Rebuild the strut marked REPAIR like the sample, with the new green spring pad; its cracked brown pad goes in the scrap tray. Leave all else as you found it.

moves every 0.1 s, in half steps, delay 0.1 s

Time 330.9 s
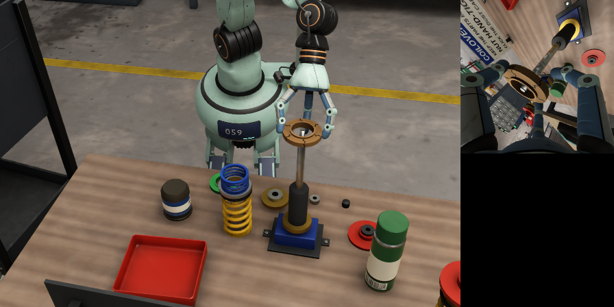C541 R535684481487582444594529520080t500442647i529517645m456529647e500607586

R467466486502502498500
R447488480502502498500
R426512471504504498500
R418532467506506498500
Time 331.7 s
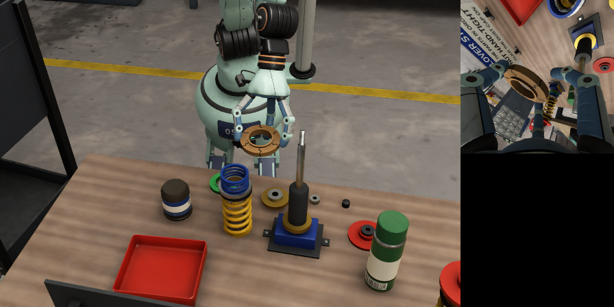C541 R509685471487587453596523516080t500442647i529517645m456529647e498608582

R420562469516514493500
R422564469516514493500
R424566469518514493500
R422568469518514493500
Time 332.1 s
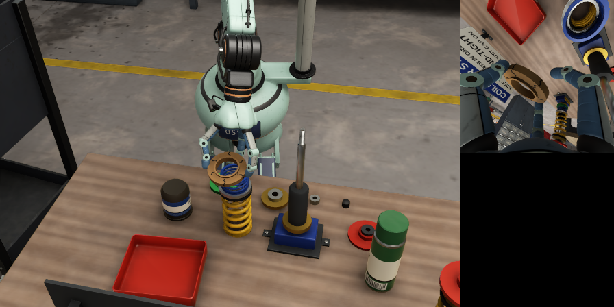C541 R491699464489593465598516509080t500442647i529517645m456529647e497614569

R424570471518514493500
R426572471517514491500
R428572471516514493500
R428576471516512493500
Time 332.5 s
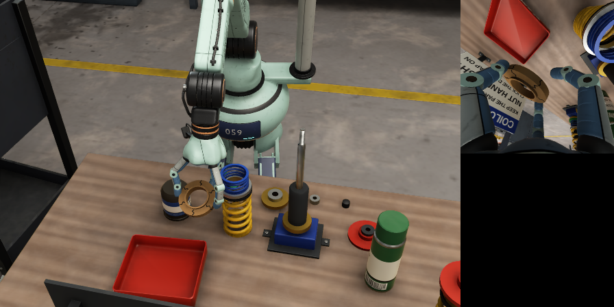C541 R472717457493598481600507499080t500442647i529517645m456529647e488629548

R430578473516512493500
R432580472514512493500
R436582474512510495500
R440582476510508495500
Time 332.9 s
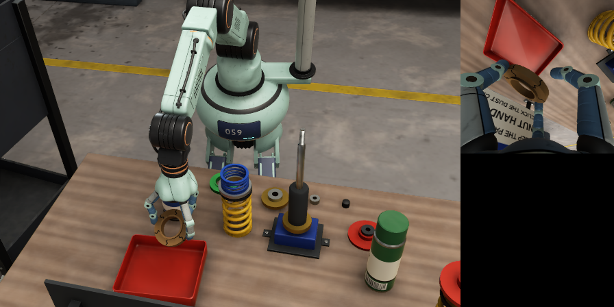C541 R457735451497600493600502491080t500442647i529517645m456529647e479647534

R444588478508506495500
R451588481506506498500
R465584486
R479576491500502500500
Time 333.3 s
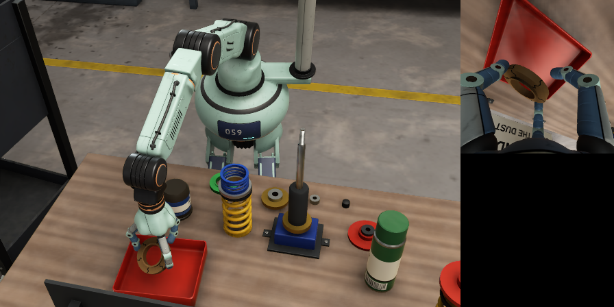C541 R445754447500600500599500486080t500442647i529517645m456529647e471668525

R492560497
R498546500
R502530502
R502524504
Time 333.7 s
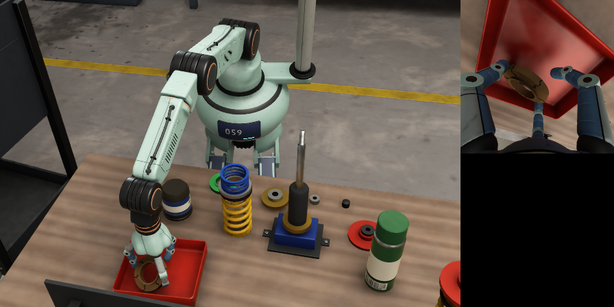C541 R443766446500600500599500486080t500442647i529517645m456529647e470674524

R502518504
R504520504
R504518504
R502516502t501510500m510490499
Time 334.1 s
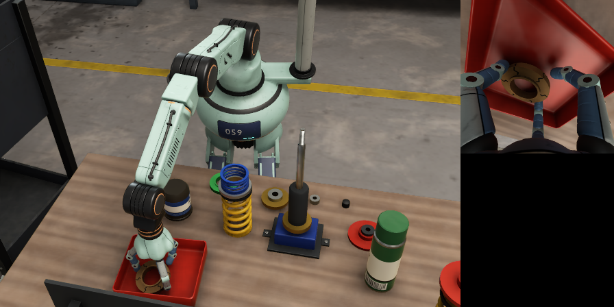C541 R444770447500600500599500486080t500442647i529517645m456529647e471675523

R500510502t500504500m503496500
Rt500499500i501501500m499501500
Rt500497500i503502500m497501500
R502502500t500495500i505503500m496502500
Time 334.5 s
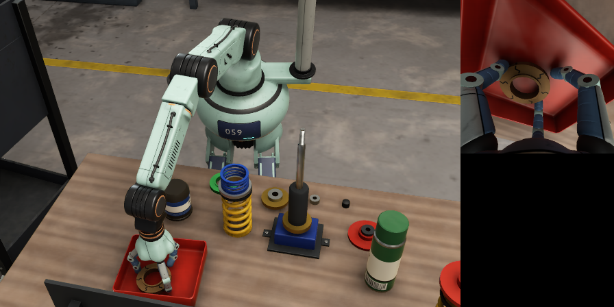C541 R444772447500600499599500486082t500440646i529517645m455530646e470675523

Rt500492500i519511501m490504500
Rt500494500i521512501m488504500
Rt500499500m488503500
Rt500506500i511506500m495500500
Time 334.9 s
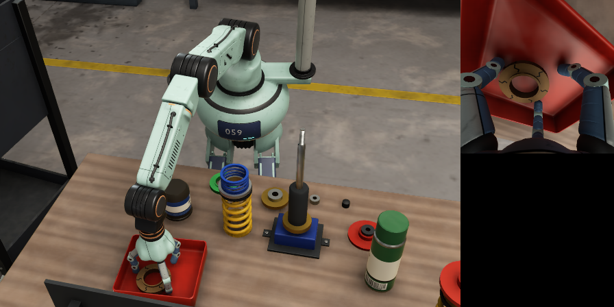C541 R444772447500600499599500486107t500433647i546527646m445533647e471676523

R500502500i508504500m503498500
Ri506503500m505497500
Rt500502500m506497500
Ri501500500
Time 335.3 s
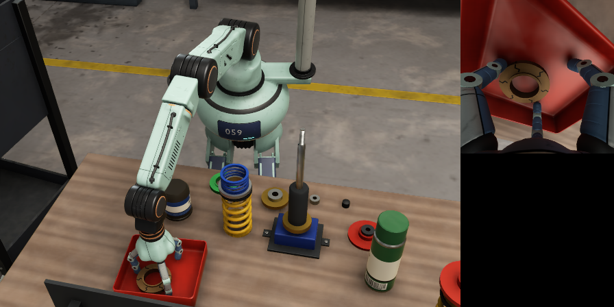C541 R444772447500600499599500486110t500438646i554531646m444532646e471676523

Rt500504500i493496501m506497501
Rt500508500i487493501m510494501
R500500500t500511500i483490500m514492501
R500488500t500498500i501501500m499501500
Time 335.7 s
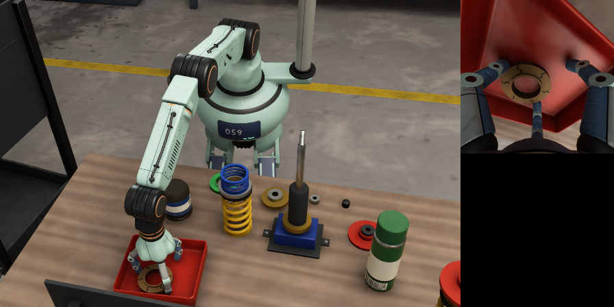C541 R444772447500600499599500486098t500443646i549528647m450529647e471676523

R500474500t500495500i507504500m496502500
R500476500t500495500m494501500
R500490500
Rt500499500i501501500m499500500
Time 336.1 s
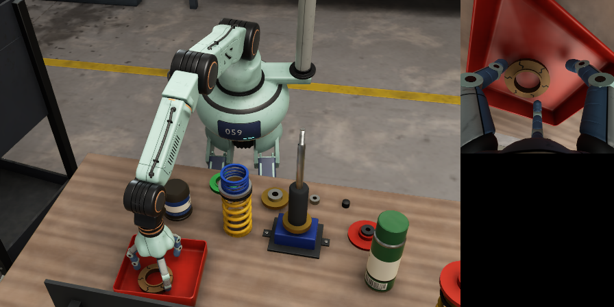C541 R444768447500600500599500486106t500439647i552530647m447530647e471673524

R500500500t500502500i499500500m501499500
R500490500t500502500
R500472500
R501452510
R502436524
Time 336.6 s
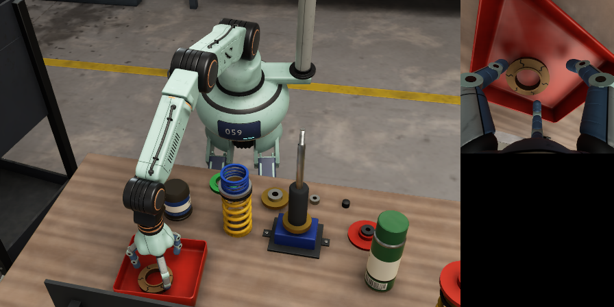C541 R444765447500600499599500486104t500440647i552530647m448530647e471671524

R505428548
R511430569
R518438585
R522448593
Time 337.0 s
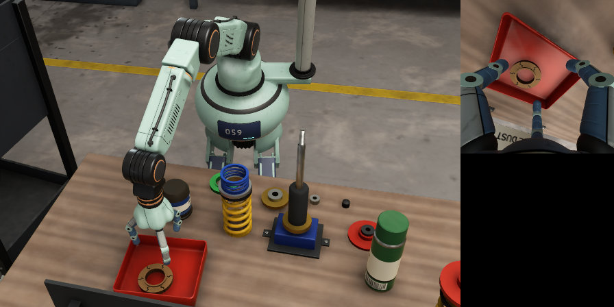C541 R446751457500600499599500486104t500440647i552530647m448530647e473652532

R528458596
R533466598
R537474598
R541482598
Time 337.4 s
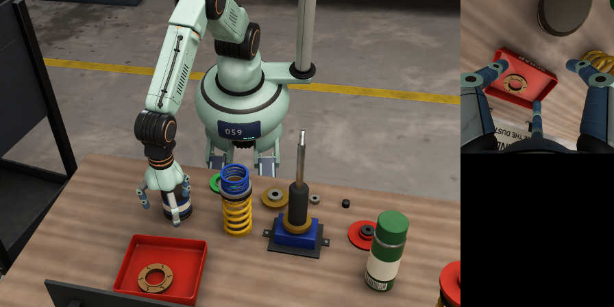C541 R452740481500600499599500486104t500440647i552530647m448530647e480628551

R545490597
R549496597
R552502595
R556510590
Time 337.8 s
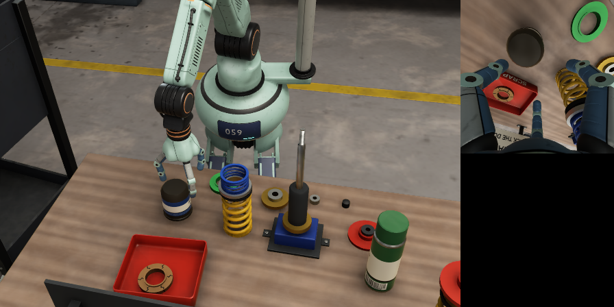C541 R463738502500600499599500486104t500440647i552530647m448530647e487616565

R558524584
R557536580
R555550573
R552566561
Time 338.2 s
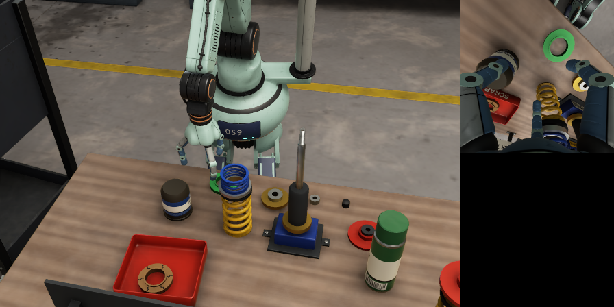C541 R474743519500600499599500486104t500440647i552530647m448530647e490613572

R539574544
R524574522502500500500
R511562511
R504544504
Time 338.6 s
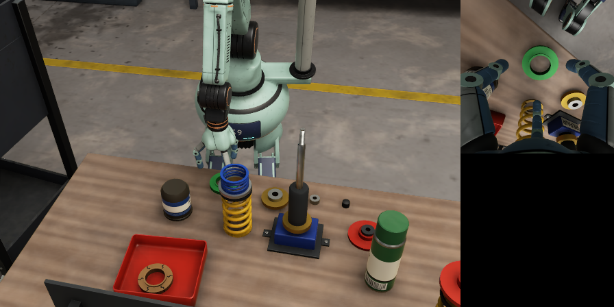C541 R483759529500600500599500486104t500440647i552530647m448530647e491617564

R500524500
hold
R500500500
hold
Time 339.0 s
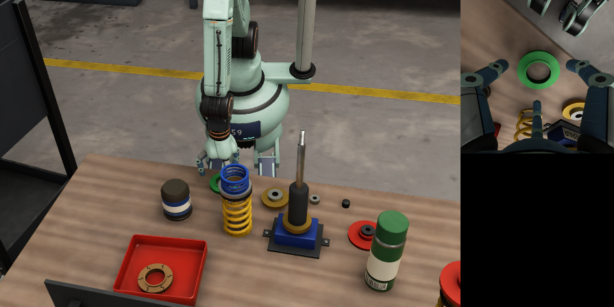C541 R483765529500600500599500486104t500440647i552530647m448530647e490621558

hold
R502510500
R502520498
R502528498
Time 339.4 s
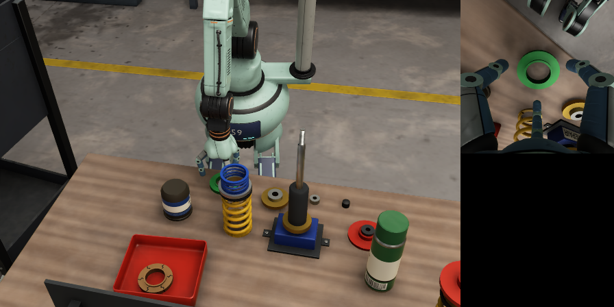C541 R483766529500600500599500486104t500440647i552530647m448530647e490621557

R502530500t500504500i496498500m504498500
R502526500
R500520500i497498500
Rt500501500i498498500m502499500
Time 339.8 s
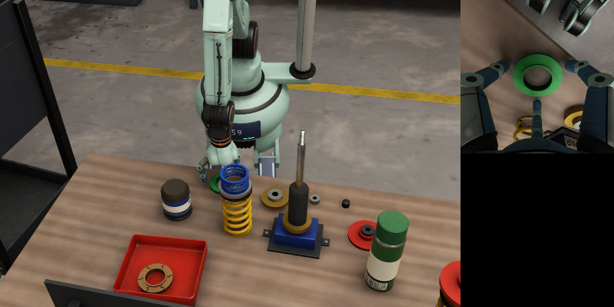C541 R484772529500600500599500486098t500443647i549529647m450528647e489626551

R500504500t500504500i493495500m507496500
R500502500t500508500i488493499m512493499
Ri490494499m511494499
Rt500508500i491495499m510494499
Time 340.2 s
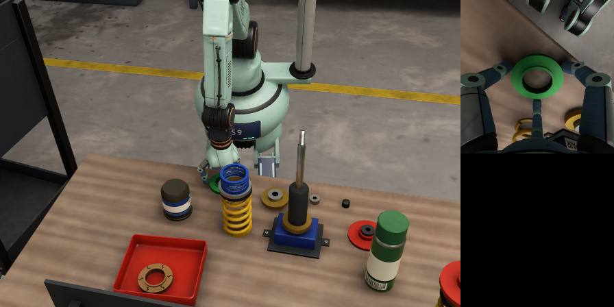C541 R484773529500600500599500486084t500448647i542524647m457525646e489627550

Ri492495499
hold
Rt500507499
Ri492494499
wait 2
R500486500
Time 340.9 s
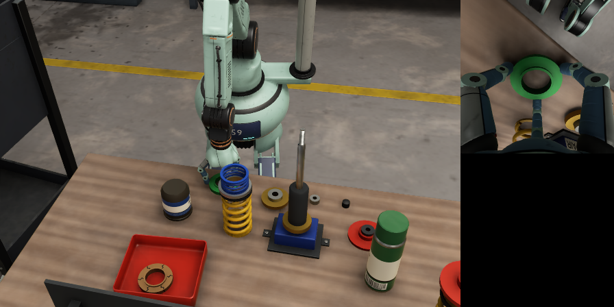C541 R484773529500600500599500486083t500449647i542524646m457524646e489627550

R500470500
R500448500
R504430498
R508414493500498500500
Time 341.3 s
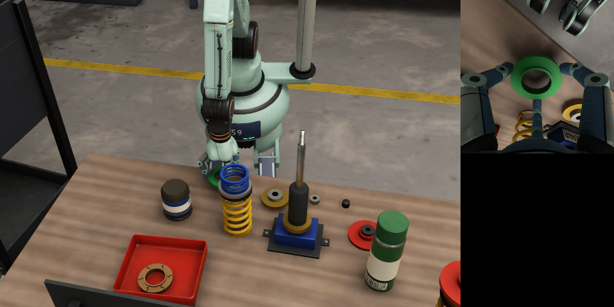C541 R484765529500600500599500486083t500449647i542524646m458524646e490622556

R511406489500496500500
R517404483500496500500
R522406476502496500500
R526408468502494500500
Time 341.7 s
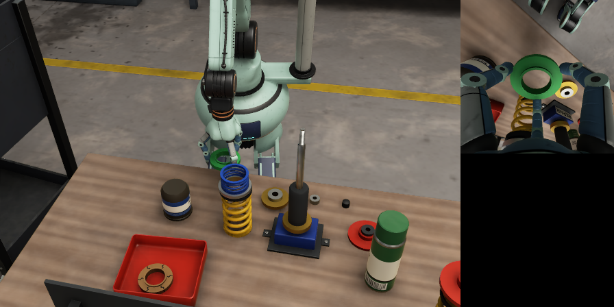C541 R487744526500600499599500488083t500449647i542524646m458524646e494611574

R527412460
R529418452500496498500
R528422444500494498500
R526430432500494500500
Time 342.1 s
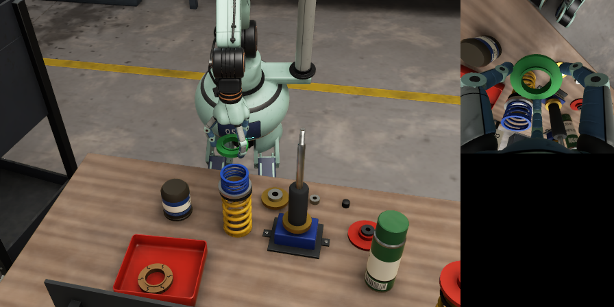C541 R493725517500600500600500492083t500449647i542524646m458524646e496608585

R521440422500496500500
R512454413500496498500
R500468410500496498500
R490486416i492493499
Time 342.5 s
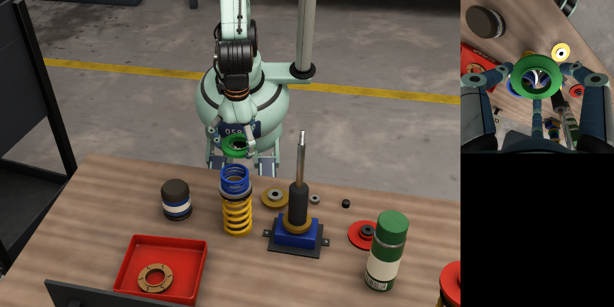C541 R497712497500600500600500496083t500449647i542524646m458524646e496611575

R485504431
R487516455498498500500
R492520476
R495512492
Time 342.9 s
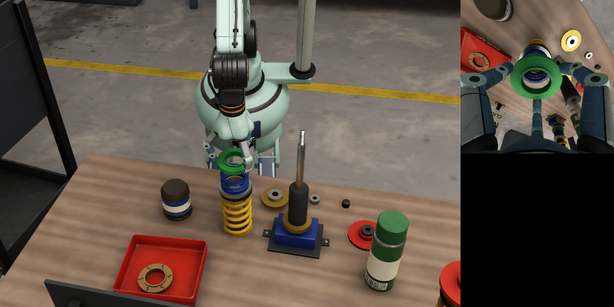C541 R494714486500600500600500497083t500449646i542524646m458524646e496616565

hold
hold
hold
hold
R502510502
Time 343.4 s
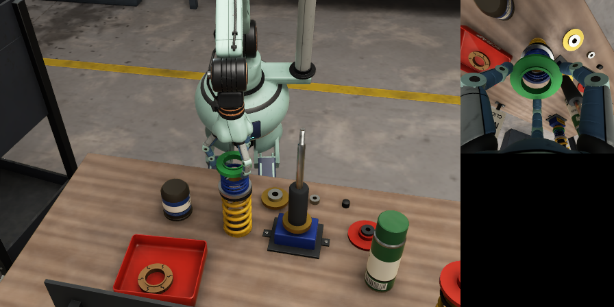C541 R494715486500600500600500497083t500449646i542524646m458524646e496616565

R502520504500500498500
R500524504
R500524502
R500520500
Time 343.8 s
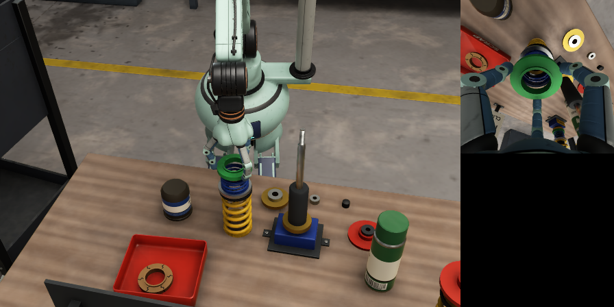C541 R494718486501600500600499497083t500449646i542524646m458524646e495616564

R500512498t500505500i494495500m505497500
R500506500t500502500i498498500m502499500
Rt500499500i501501500m499501500
Rt500497500i503502500m497501500
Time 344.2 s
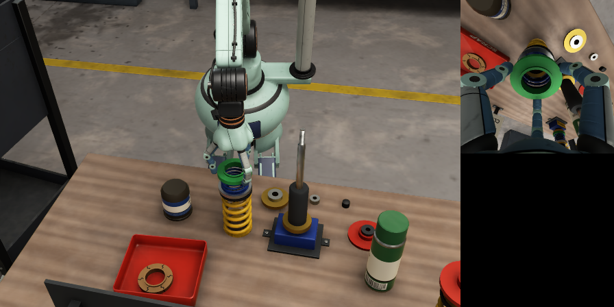C541 R494721486501600500600499497083t500448647i543524647m458525646e495617563

Rt500495500i504502500m495502500
Rt500493500i507504500m493504500
Rt500496500
Rt500499500i503503500m497502500
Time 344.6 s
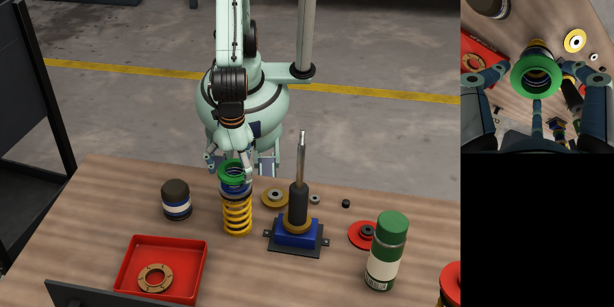C541 R494721486501600500600499497096t500442647i548527647m452527647e495617563

Ri501501500
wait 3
R502496502494500502500t500490500i509505500m491505500
R502494504488500507500
R505494510485500511500
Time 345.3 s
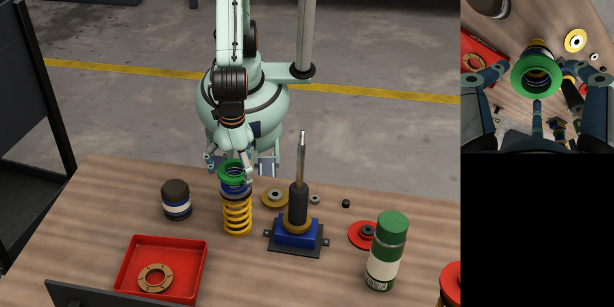C541 R494721486500600498600500497103t500440647i551530647m449530647e496617564

R507494512479502515500
R507496514473502518500
R507502514469500520500
R507512514469500520500
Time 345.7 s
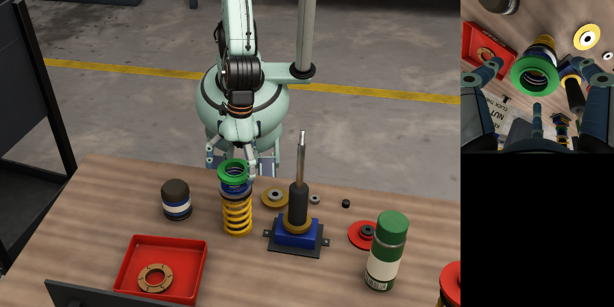C541 R495720488489598482599510495119t500432647i558534647m442533647e497612573

R507518514469500520500
R507522514473500518500
R507524510477500516500
R504520506481500513500
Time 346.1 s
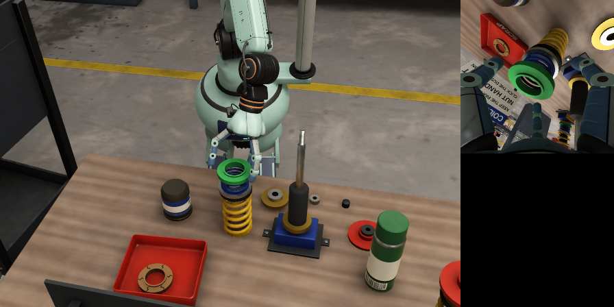C541 R496723491476589461597523492119t500432647i558534647m442533647e499610579

R504512504486500507500
R502506502494500502500
hold
hold
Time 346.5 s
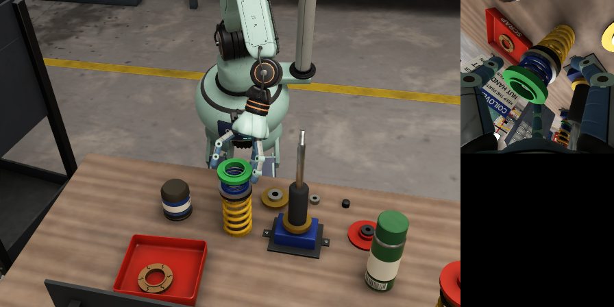C541 R497726491471583453596528489119t500432647i558534647m442533647e500610578

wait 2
Rt500504500i499499500m502499500
R502500498t500508501i494496501m507496501
Rt500512500i491495500m509495500
Rt500510500i490495500m510494500
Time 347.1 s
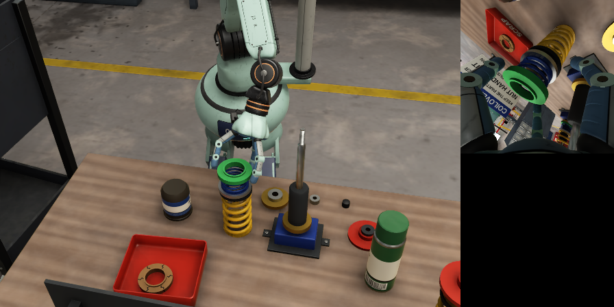C541 R497726491471583453595528489114t500436647i557533647m444532647e500610578

Rt500504499i491495499m509495499
Rt500491500i490495500m499501500
Rt500495500i499500500m501498500
Rt500502500i497498500m504496500
